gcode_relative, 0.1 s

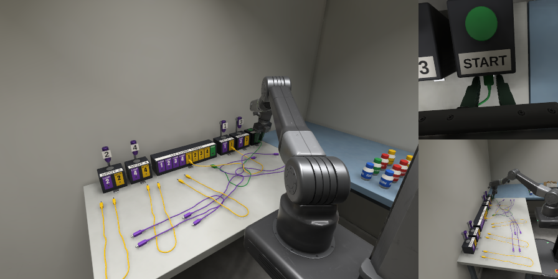R 690 -448 46, 21 0 -98, 0 -100 0, 27. Base. Camera -173 452 585, 78 -48 -40, -53 -85 -2

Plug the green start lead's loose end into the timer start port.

G91 G1 X-5.5 Y9.5 Z8.0 A0.1 B0.1 C0.5 S26.7
